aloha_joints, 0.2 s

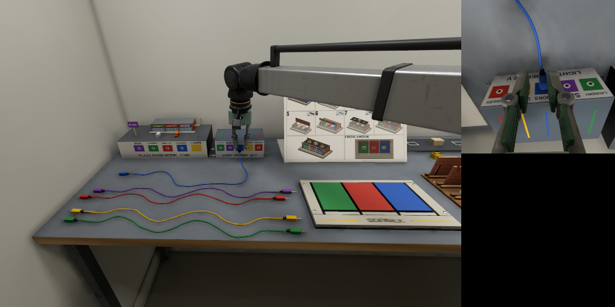R joints 49 87 230 252 -3 -84 45, 668 -727 79, 0 -8 -100, 100 -7 0, 22. Torso joints 666. Base. Camera 660 -56 421, 6 -87 -49, -100 -5 -3
[0.853, 1.518, 0.230, 0.252, -0.053, -1.460, 0.787, 0.23, 0.666, 0.000, 0.000, 0.000]

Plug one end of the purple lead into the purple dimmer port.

[0.847, 1.530, 0.217, 0.239, -0.064, -1.484, 0.992, 0.23, 0.666, 0.000, 0.000, 0.000]
